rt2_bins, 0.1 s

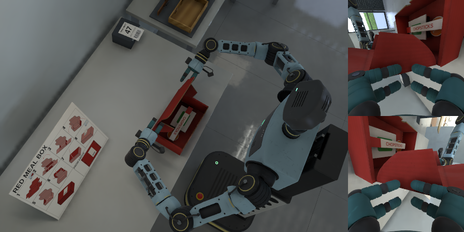R 499 -136 171, 10 88 -46, -11 47 87, 16, tips 19 -17 109, 19 15 108, -19 17 109, -19 -17 109. L 510 98 173, 3 -89 -46, 15 46 -87, 16, tips 19 17 109, 19 -15 107, -19 -17 109, -19 16 109. Base. Camera 327 604 1594, 9 -38 -92, -87 -47 11

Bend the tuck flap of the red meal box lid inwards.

0 129 133 128 128 129 119 214 128 128 128 128 128 128 128 128 128 128 128 128 129 123 128 126 128 135 215 128 128 128 128 128 128 128 128 128 128 128 128 128 128 128
